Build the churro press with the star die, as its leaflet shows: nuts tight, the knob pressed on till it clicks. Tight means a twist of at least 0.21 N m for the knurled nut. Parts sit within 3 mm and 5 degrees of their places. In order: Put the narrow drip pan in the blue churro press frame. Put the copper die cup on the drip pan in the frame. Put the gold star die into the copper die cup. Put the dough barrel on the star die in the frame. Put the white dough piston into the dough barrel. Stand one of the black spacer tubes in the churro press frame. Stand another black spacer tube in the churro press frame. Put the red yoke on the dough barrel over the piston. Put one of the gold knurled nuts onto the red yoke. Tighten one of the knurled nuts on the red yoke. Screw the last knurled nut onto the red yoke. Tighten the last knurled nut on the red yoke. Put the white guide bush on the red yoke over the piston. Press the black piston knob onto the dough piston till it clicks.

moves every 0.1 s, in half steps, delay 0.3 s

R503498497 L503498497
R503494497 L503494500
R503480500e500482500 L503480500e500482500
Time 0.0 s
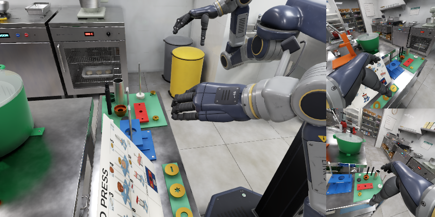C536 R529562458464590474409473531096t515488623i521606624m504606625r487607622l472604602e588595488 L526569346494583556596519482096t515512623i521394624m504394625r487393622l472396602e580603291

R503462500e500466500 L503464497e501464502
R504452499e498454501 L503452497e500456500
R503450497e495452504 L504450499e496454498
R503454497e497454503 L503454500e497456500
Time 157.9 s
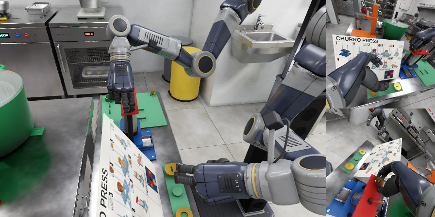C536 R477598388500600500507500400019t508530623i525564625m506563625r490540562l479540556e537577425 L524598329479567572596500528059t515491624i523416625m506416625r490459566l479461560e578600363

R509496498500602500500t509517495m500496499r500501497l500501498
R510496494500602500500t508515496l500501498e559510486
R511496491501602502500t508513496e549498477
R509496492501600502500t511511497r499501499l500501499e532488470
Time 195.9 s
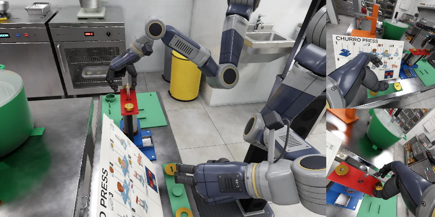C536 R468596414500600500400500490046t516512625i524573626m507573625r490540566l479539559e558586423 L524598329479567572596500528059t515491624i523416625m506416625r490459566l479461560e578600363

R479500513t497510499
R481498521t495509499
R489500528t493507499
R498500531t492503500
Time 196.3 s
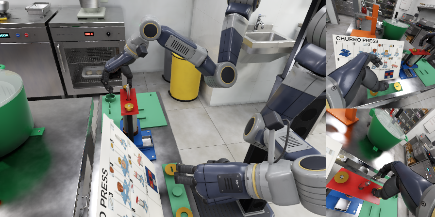C536 R464597412500600500400500490042t520516625i524573626m507573625r490540566l479539559e556585422 L524598329479567572596500528059t515491624i523416625m506416625r490459566l479461560e578600363

R508502530t492500500
R515502527t493496501
R523500517t496494501
R525500508t498493501
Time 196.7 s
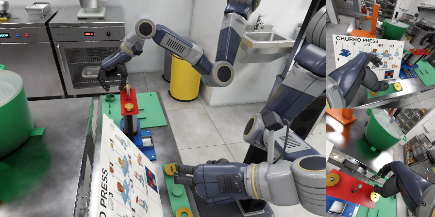C536 R461596416500600500400500491030t517528623i524573626m507573625r490540566l479539559e554585423 L524598329479567572596500528059t515491624i523416625m506416625r490459566l479461560e578600363

R524500500t500494501
R523500493t502494501e516504497
R520500486t504493501
R514498480t506494501
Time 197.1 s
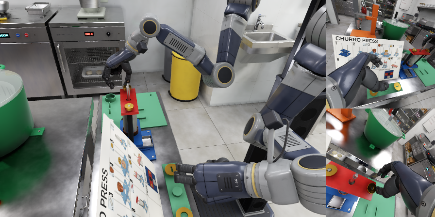C536 R465597420500600500400500490033t510525624i524573626m507573625r490540566l479539559e557587425 L524598329479567572596500528059t515491624i523416625m506416625r490459566l479461560e578600363

R506498476t508497500
R496498474t509500500
R489498478t508503500
R483498483t507507500
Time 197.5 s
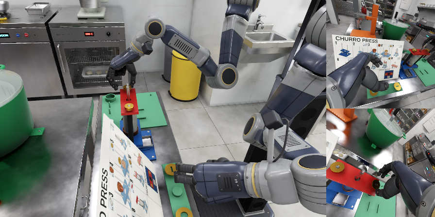C536 R469597417500600500400500490042t509516625i524573626m507573625r490540566l479539559e559587424 L524598329479567571596500528059t515491624i523416625m506416625r490459566l479461560e578600363

R478498493t504510499
R476498502t502511499
R476498512t499511499
R480498520t496510499
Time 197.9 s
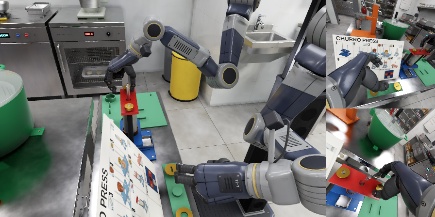C536 R466597412501600500400501490045t518513625i524573626m507573625r490540566l479539559e557585422 L524598329479567572596500528059t515491624i523416625m506416625r490459566l479461560e578600363

R488500526t494507499
R496500529t492503500
R506500532t492499500
R513500528t492496501
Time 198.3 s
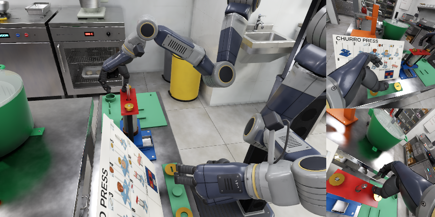C536 R462597414500600500400500490033t522525624i524573626m507573625r490540566l479539559e554584422 L524598328479567572596500528059t515491624i523416625m506416625r490459566l479461560e578600363

R521500519t494493501
R525502510t496491501
R524500500t499491501
R523500493t501491501
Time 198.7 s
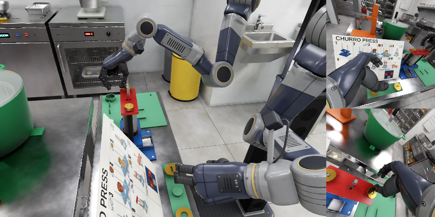C536 R463597419500600500400500491028t514529623i524573626m507573625r490540566l479539559e555586424 L524598329479567572596500528059t515491624i523416625m506416625r490459566l479461560e578600363

R520500486t503491501
R513498481t505494501
R508498485t507496501
Rt508500501
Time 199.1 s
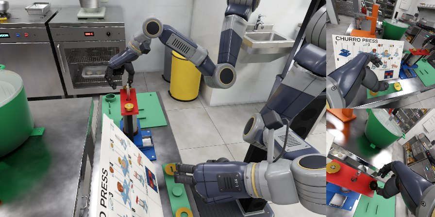C536 R467597419500600500400500490037t509521624i524573626m507573625r490540566l479539559e558588425 L524598329479567571596500528059t515491624i523416625m506416625r490459566l479461560e578600363

Rt507502500
Rt505504500
Rt503505499
Rt502506499
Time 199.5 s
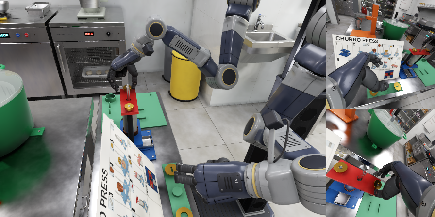C536 R469597416500600500400500490043t515515625i524573626m507573625r490540566l479539559e559588425 L524598329479567572596500528059t515491624i523416625m506416625r490459566l479461560e578600363

R500498497t501508499
R498500489
R493500482t500509499e500490487
R487500482t501510499
R482500489t500512499
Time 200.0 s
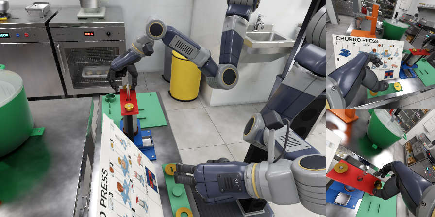C536 R469597416500600500400500490042t516516625i524573626m507573625r490540566l479539559e559588424 L524598329479567572596500528059t515491624i523416625m506416625r490459566l479461560e578600363

R478500495t500512499
R477498504t498512499
R479500513t497509499
R484500519t495506499
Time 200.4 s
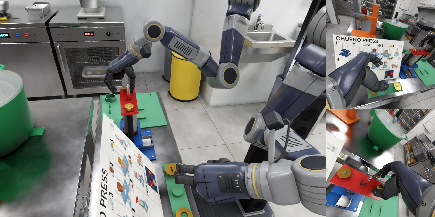C536 R466597412500600500400500490040t518518625i524573626m507573625r490540566l479539559e557585422 L524598328479567572596500528059t515491624i523416625m506416625r490459566l479461560e578600363

R490500522t494502500
R495500525t494498500
R501498523t497495500
R496500520t497493501
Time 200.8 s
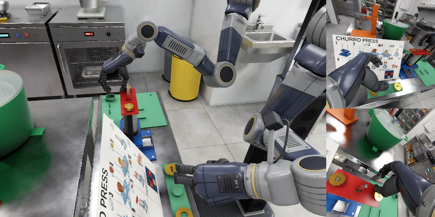C536 R462597414500600500400500491028t517530623i524573626m507573625r490540566l479539559e554584422 L524598329479567572596500528059t515491624i523416625m506416625r490459566l479461560e578600363

R481500508t498491501
R486498512t501494501
R513498531t502497500
R540500534
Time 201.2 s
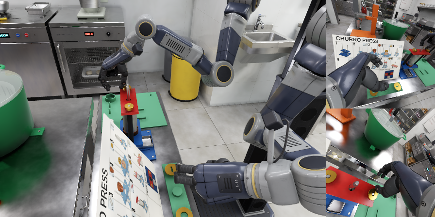C536 R461597417500600500400500491031t513527624i524573626m507573625r490540566l479539559e553584423 L524598329479567572596500528059t515491624i523416625m506416625r490459566l479461560e578600363

R554498517
R554498493
R541498468e531506497
R523498465500492500500e518500493
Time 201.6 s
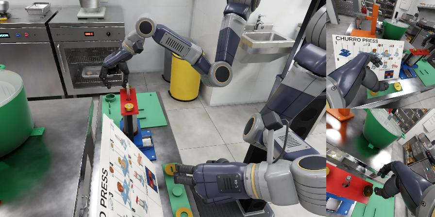C536 R464597422500600500400500490037t514521624i524573626m507573625r490540566l479539559e557587426 L524598329480567572596500528059t515491624i523416625m506416625r490459566l479461560e578600363

R510498481500476500500
R503500497502456499500
R501500504500438500500
R503500503499426498500
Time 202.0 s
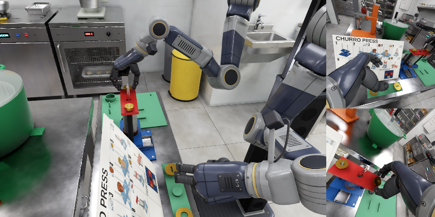C536 R472597416499600500401499485037t514521624i524573626m507573625r490540566l479539559e561589426 L524598329479567572596500528059t515491624i523416625m506416625r490459566l479461560e578600363

R503498503499422498500
R501498502500420500500e443480504
R503500500500420500500
R503498503498430501500
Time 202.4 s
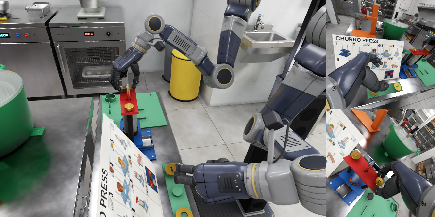C536 R472597416500600500420500441037t514521624i524573626m507573625r490540566l479539559e552588429 L524598329479567572596500528059t515491624i523416625m506416625r490459566l479461560e578600363

R501498504498444501500
R503498503499462498500
hold
R503498500500496500500
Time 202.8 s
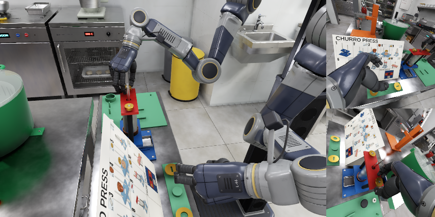C536 R472597416499600500463500407037t514521624i524573626m507573625r490540566l479539559e541584431 L524598329479567572596500528059t515491624i523416625m506416625r490459566l479461560e578600363

hold
hold
R501500502500502500500t501505500i499493499m500495500
hold
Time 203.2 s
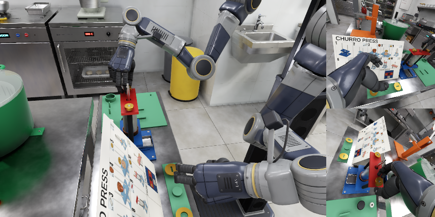C536 R472597416500600500476500403037t514521624i524573626m507573625r490540566l479539559e539583431 L524598329479567572596500528059t515491624i523416625m506416625r490459566l479461560e578600363

R501500502500502500500
Rt500503500i500496500m500495500
R503498503500502500500t500503500i500497500
R503498503500504500500t500499500i500501500m500495500
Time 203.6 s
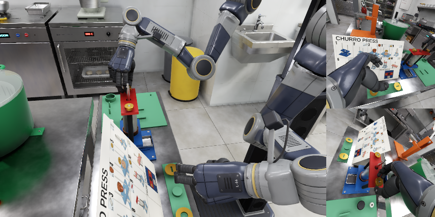C536 R472597416500600500475500403028t515525624i523567625m507569625r490540566l479539559e540583431 L524598329479567572596500528059t515491624i523416625m506416625r490459566l479461560e578600363

R501498502500508500500t500501500i500499500m499500500
R501498502500514500500t501508498i500496499m499497498r500500499l500500499
R503500503498530501500t501515496i499492498m499493497r500500497l500500497
R503500503498550501500t501510497i499495498m500495498e538514486
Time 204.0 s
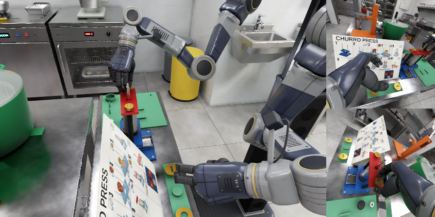C536 R472597416500600500472500404025t515526624i524566625m507566626r490540566l479539559e540583431 L524598329479567572596500528059t515491624i523416625m506416625r490459566l479461560e578600363

R501498502500570500500t501511497i499494498m500495498r500500497
R501498502500586500500t502511497i499493498r500500497l501501498
R501498502501592502500l501501498
R501498502500594500500t502513497m500495499r500500497l501501498e555508484
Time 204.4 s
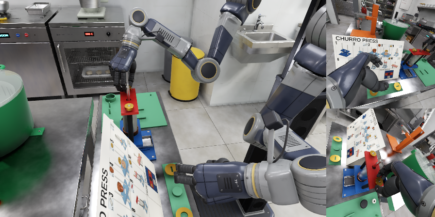C536 R472597416500600499451499413022t515528624i524565625m506565625r490540564l479539557e545585429 L524598329479567572596500528059t515491624i523416625m506416625r490459566l479461560e578600363

R501498502500594500500t502515496i498492498m500494498r500500497l500500498
R500498503500594500500t502517496i498491498m500493498l500500498
R500498503500594500500t502518495m500492497r500501497l500500498
R500498503501596502500l500501498
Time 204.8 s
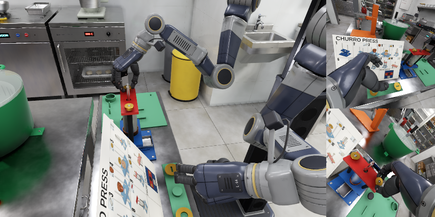C536 R472597416501600499404500472022t515528624i524565625m506565625r490540560l479540554e560589426 L524598329479567572596500528059t515491624i523416625m506416625r490459566l479461560e578600363

R501498504501596502500t503518494
R501498504500594500500
R501498504500596500500r500501499l500501499
R501498504500596500500e454438455
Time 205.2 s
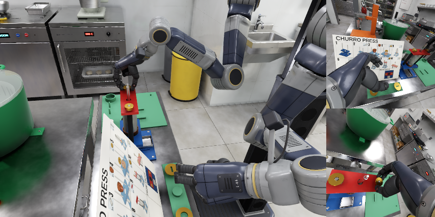C536 R472597416500600500409500542021t514528624i524564625m506564624r490541557l479541552e562584419 L524598329479567572596500528059t515491624i523416625m506416625r490459566l479461560e578600363

R501498504500596500500
R501498507499592498500e437426467
R501496507499574498500e448426470
R501496504500552500500e462438477
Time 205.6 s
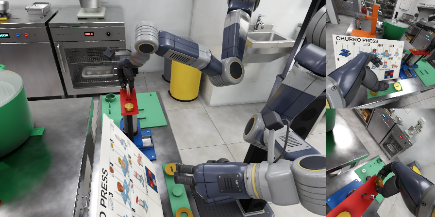C536 R472597416499600500460500591021t514528624i524564625m506564624r490542556l478542551e553572410 L524598329479567572596500528059t515491624i523416625m506416625r490459566l479461560e578600363

R501496504500528500500t505519495m500494498r499501500
R502496506499510498500
hold
hold
